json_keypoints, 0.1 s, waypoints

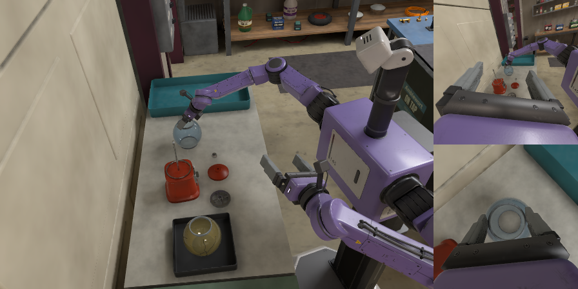R 521 -684 143, 41 -40 -82, -70 -72 0, 80. L 413 78 558, 7 -99 -7, -92 -4 -38, 94. Base. Camera 735 632 1222, -19 -70 -69, -95 32 -6
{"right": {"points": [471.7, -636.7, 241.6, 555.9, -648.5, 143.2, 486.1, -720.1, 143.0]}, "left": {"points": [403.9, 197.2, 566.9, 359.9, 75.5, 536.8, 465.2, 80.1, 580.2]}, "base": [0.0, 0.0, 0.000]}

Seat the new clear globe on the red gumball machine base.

{"right": {"points": [472.4, -637.0, 266.1, 553.9, -650.9, 167.0, 487.7, -719.0, 167.6]}, "left": {"points": [404.0, 197.2, 566.4, 360.0, 75.5, 536.3, 465.3, 80.1, 579.7]}, "base": [0.6, 0.0, 0.000]}
